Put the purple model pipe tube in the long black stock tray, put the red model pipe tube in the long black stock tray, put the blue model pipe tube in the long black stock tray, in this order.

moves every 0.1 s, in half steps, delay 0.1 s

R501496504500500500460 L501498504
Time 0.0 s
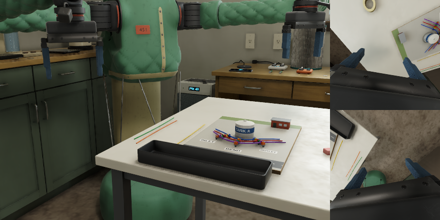C514 R447528445500600500407500462110e346488521 L605522495500600500407500463110e652481613

R508498501500498500460
R518500499500496500460
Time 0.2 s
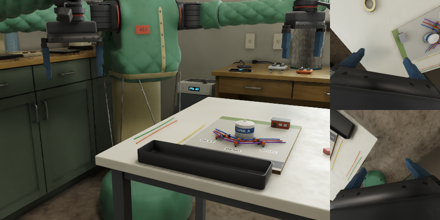C514 R448528445500600500408500462082e346488521 L605522496500600500407500463110e652481613

R538504496500492498460
R556506493501488496460
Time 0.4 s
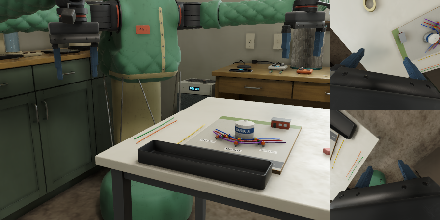C514 R451528445501600500409501460053e349489519 L605522496500600500407500463110e652481613

R573510490503482493460
R587514488503476493479
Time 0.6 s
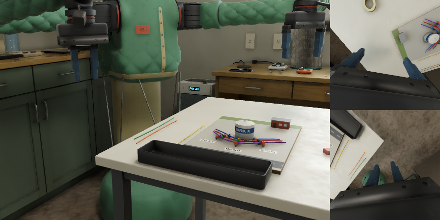C514 R458530443503600502411503454013e354490516 L605522496500600500407500463110e652481613

R599518488505468493500e590516455
R607518486505464491500e600514453
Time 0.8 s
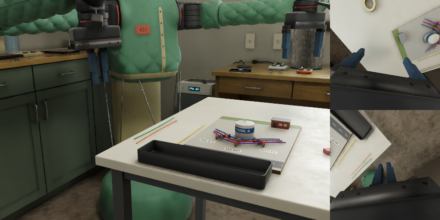C514 R468532442505600504417506445011e362491512 L605522496500600500407500463110e652481613

R609518486506462489500e602516457
R609520486509460490500
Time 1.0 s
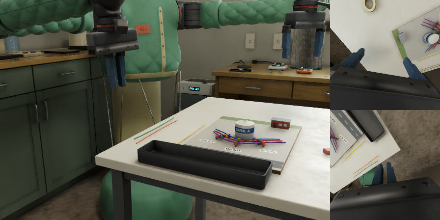C514 R482535439508599509428512432011e371492508 L605522496500600500407500463110e652481613

R611520486509458490500 L500494502
R609522488509458490500
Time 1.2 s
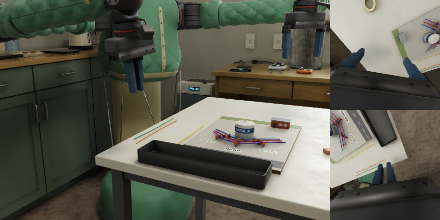C514 R491537438509599513437516424011e382494504 L605522496500600500407500462110e652481613

R606524490509458492500
R608524490511458492500e638514475
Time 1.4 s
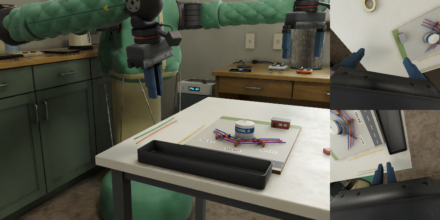C514 R503540437510598518450521416011e394496501 L605522495500600500407500463110e652481613

R604526491511460494500
R604526493509460494500
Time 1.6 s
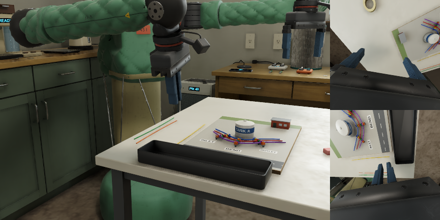C514 R513543435509597524464526410011e407497499 L605522495500600500407500463110e652481613

R607530494510462496500
R603532495510466496500
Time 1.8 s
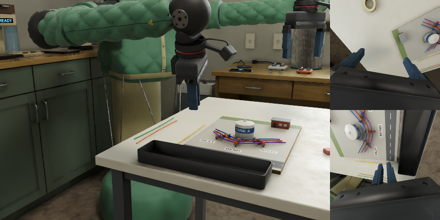C514 R525546434507595529477530407011e422498499 L605522496500600500407500463110e652481613

R595532498508470499500 L498496502
R585532502506474499500
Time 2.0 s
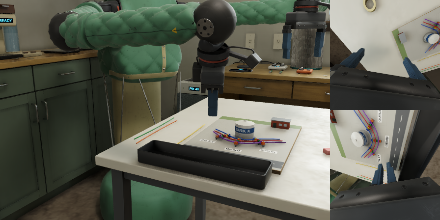C514 R536550434504594533488534407011e436500499 L606522496500600500407500463110e652481613

R565526503504482499500
R545520505502490500500
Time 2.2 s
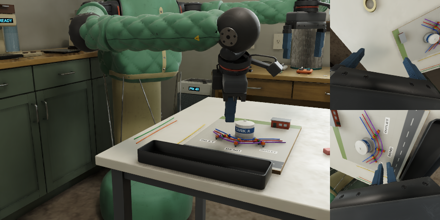C514 R545554434501593536496536407011e448500501 L606522496500600500407500463110e652481613

R529514503500494500500e586498520
R517508503 L496496501
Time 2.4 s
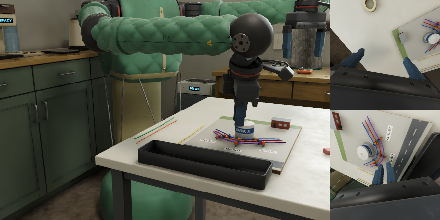C514 R547555434501593536497536407011e454500503 L606522496500600500407500463110e652481613

R509502503
hold
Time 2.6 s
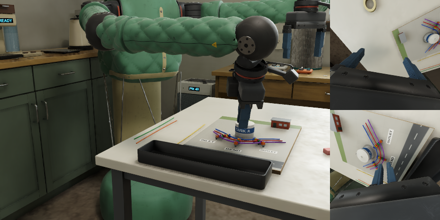C514 R549556434501593536498536407011e455500503 L606522496500600500407500462110e652481613

R498498502
hold
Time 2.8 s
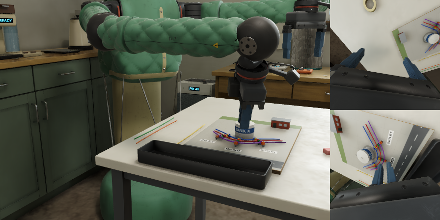C514 R549556434501593536498536407011e456500503 L606522496500600500407500462110e652481613

hold
R499498504
R505504505
R512514508
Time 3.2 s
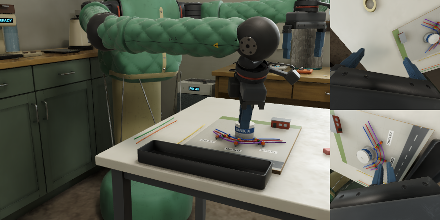C514 R550556434501593536498536407011e456500503 L606522496500600500407500463110e652481613

R518524511
R521534515 L498496502
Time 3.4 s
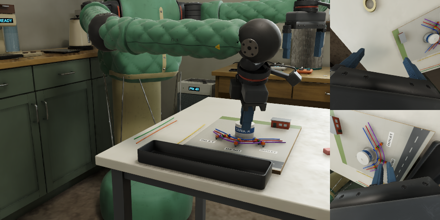C514 R552559435501593536498536407011e459501504 L606522496500600500407500463110e652481613

R515538518500498500500
R507540517
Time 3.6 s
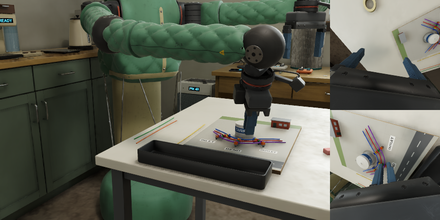C514 R554564437500593536498536407011e460504505 L606522496500600500407500463110e652481613

R503532516
R500524514 L496496501
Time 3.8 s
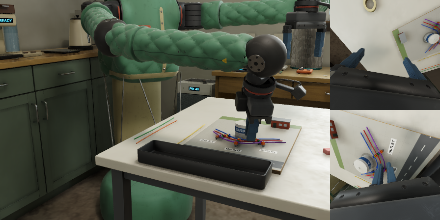C514 R554567438500593536498536407011e460506505 L606522496500600500407500463110e652481613

R498514511
R497508509500500498500
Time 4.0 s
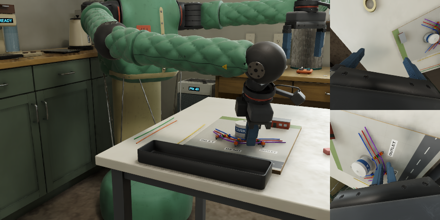C514 R554570439500593536498536407011e460507505 L606522496500600500407500463110e652481613

R497502505
R496500503
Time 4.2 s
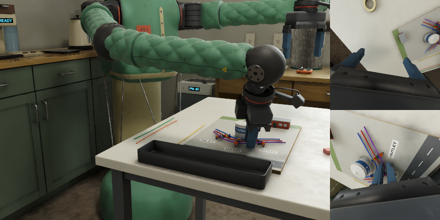C514 R555570439501593536499536407011e459508505 L606522496500600500407500463110e652481613

hold
R496498503500500500497
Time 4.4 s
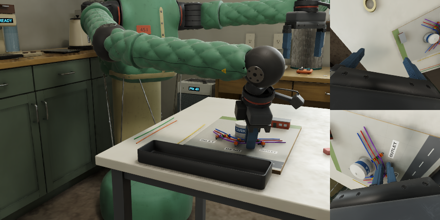C514 R555570439501593536499536407011e459508505 L606522496500600500407500462110e652481613

hold
R499496504500500500497
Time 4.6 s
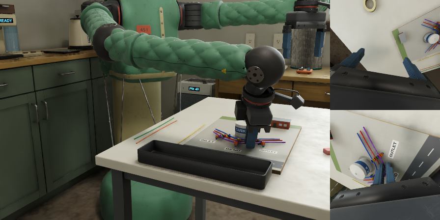C514 R554571439501593536499536407006e459508505 L606522496500600500407500463110e652481613

R498496502
hold
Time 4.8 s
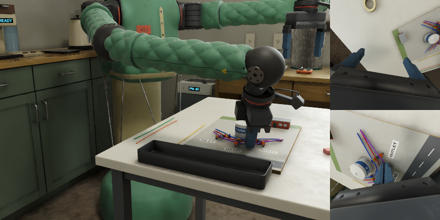C514 R555571439501593536499536407002e460508505 L606522496500600500407500463110e652481613

hold
R497496505500500500497
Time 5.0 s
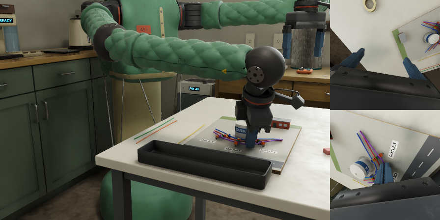C514 R555571439501593536498536407002e460508505 L606522496500600500407500463110e652481613

hold
hold
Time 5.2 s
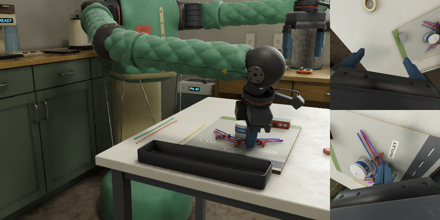C514 R555570439501593536498536407000e459508505 L606522496500600500407500463110e652481613

R496492503
R496486503
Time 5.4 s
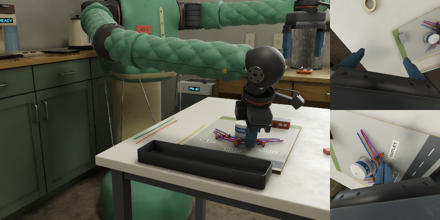C514 R555570439501593536498536407000e459508505 L606522496500600500407500463110e652481613

R496472503
R496458501498502498500
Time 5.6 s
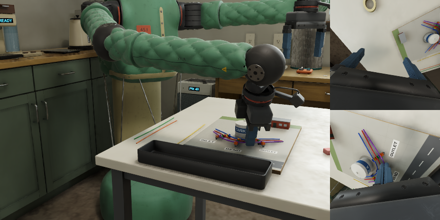C514 R555568439501593536498536407000e459507505 L606522496500600500407500463110e652481613

R496434499494508499500e506468499
R489416498488516500500
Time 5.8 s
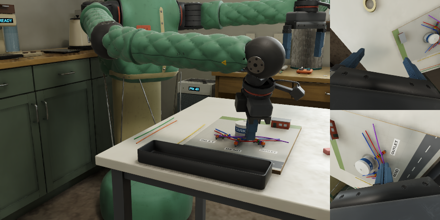C514 R554562439502594534496534406000e456504504 L606522496500600500407500463110e652481613

R478404491484522501500
R461406482480526503500
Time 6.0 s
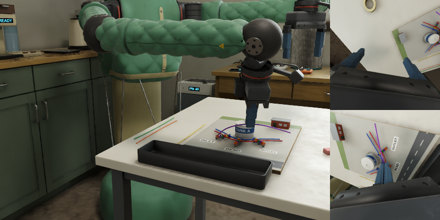C514 R551550438504596526486526405000e449499501 L606522496500600500407500463110e652481613

R442424471478530504500
R426448460479530506500e446472491
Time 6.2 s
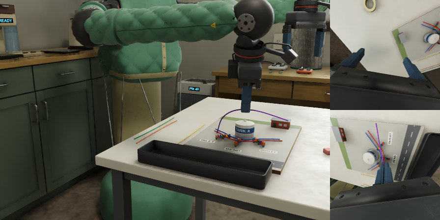C514 R545543434505598517475518405000e441495500 L606522496500600500407500463110e652481613

R409468450479530506500e438480492
R407480451481528507500e448488494
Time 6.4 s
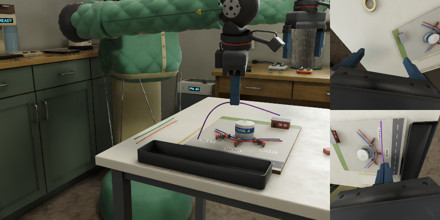C514 R536540428504600509465510407000e432491499 L606522496500600500407500463110e652480613

R409492454483526507500e453498498
R420496459487520506500e467496499
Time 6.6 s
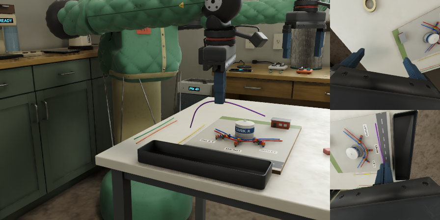C514 R529540425502600504458505409000e425490498 L605522496500600500407500463110e652481613

R434496466490512504500 L498496502
R447496474494508503500
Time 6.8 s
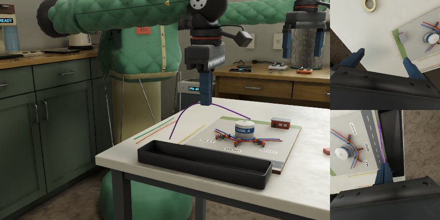C514 R522540421501600501454501411000e420489498 L605522496500600500407500463110e652481613

R465498484
R480498491
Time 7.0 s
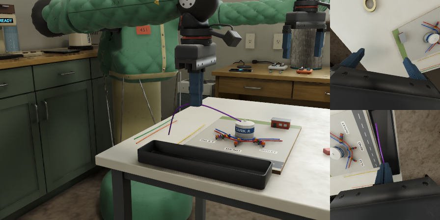C514 R518540419500600500452500412000e417489498 L605522496500600500407500463110e652481613

R489498496
R494496499
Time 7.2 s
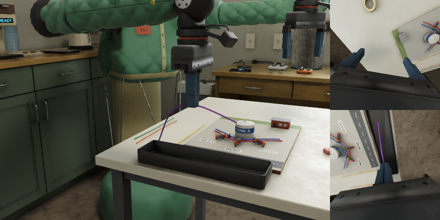C514 R517540418500600500452500412000e417489498 L605522496500600500407500463110e652481613

hold
hold
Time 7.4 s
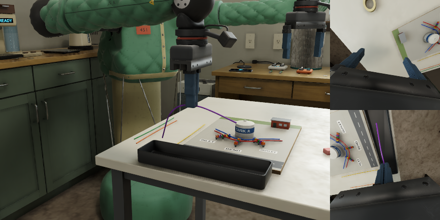C514 R516540418500600500452500412000e417489498 L605522496500600500407500463110e652481613

hold
hold
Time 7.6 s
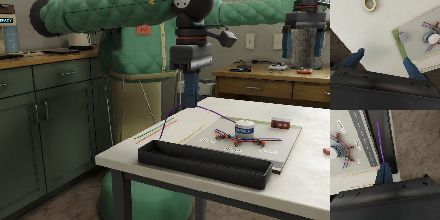C514 R516540418500600500452500412000e417489498 L605522496500600500407500463110e652481613

R499496504
R499494504
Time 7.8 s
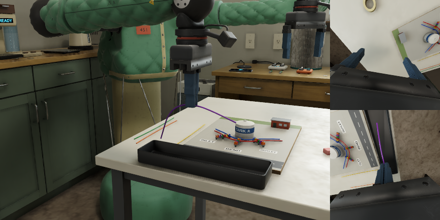C514 R516540418500600500452500412000e417489498 L606522496500600500407500463110e652481613

hold
hold
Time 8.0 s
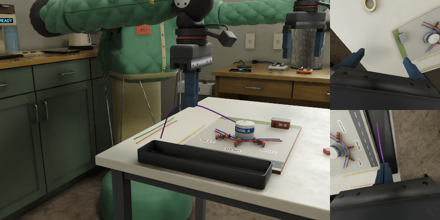C514 R516540418500600500452500412000e417489498 L606522496500600500407500463110e652481613

hold
R499508504
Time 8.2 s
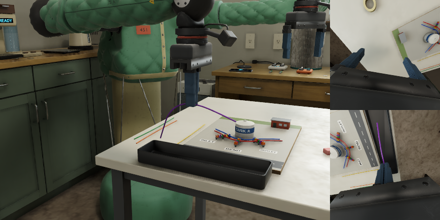C514 R517540418500600500452500412000e417489498 L606522496500600500407500463110e652481613

R499520504
R499536504
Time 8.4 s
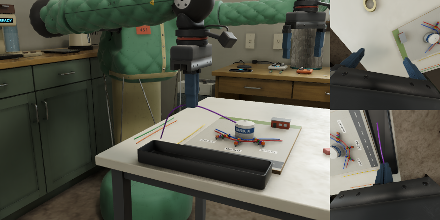C514 R517543418500600500452500412000e417490498 L606522496500600500407500463110e652481613

R500546502
R505558493
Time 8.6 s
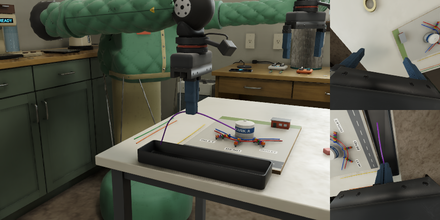C514 R517549418500600500452500412000e417493498 L606522496500600500407500463110e652481613

R512564484e555534501
R518568475e571532502
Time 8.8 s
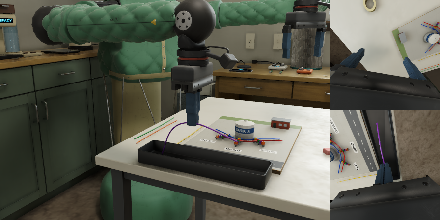C514 R518554417500600500452500412000e420496498 L605522496500600500407500463110e652481613

R523566470
R519558470
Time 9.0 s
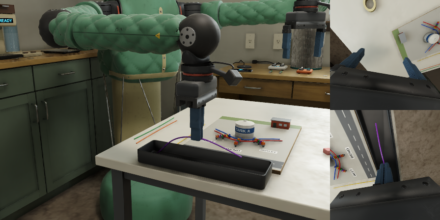C514 R520561413500600500452500412000e425499499 L606522496500600500407500463110e652481613

R516550477
R510536484
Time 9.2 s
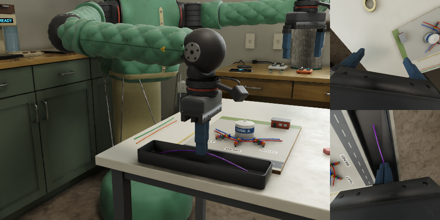C514 R522567410500600500452500412000e431501499 L606522496500600500407500463110e652481613

R505526491
R501512496
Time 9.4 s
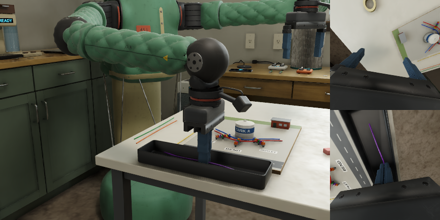C514 R523571409500600500452500412000e433503500 L606522496500600500407500463110e652481613

R500506500498500500511 L496496501
hold
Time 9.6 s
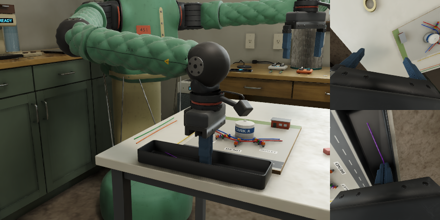C514 R524572409500600500452499412009e434504500 L605522496500600500407500463110e652481613

hold
hold
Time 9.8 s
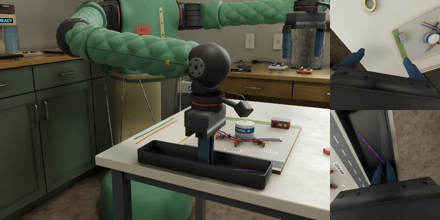C514 R524572409500600499452499412012e434504500 L605522496500600500407500462110e652481613

hold
L498496502
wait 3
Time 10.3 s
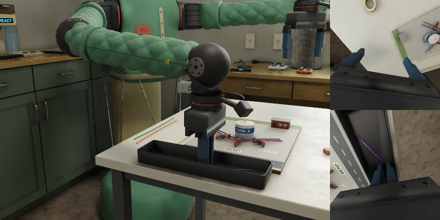C514 R523572409500600499452499412012e434504500 L606522496500600500407500463110e652481613

hold
hold
R496496501
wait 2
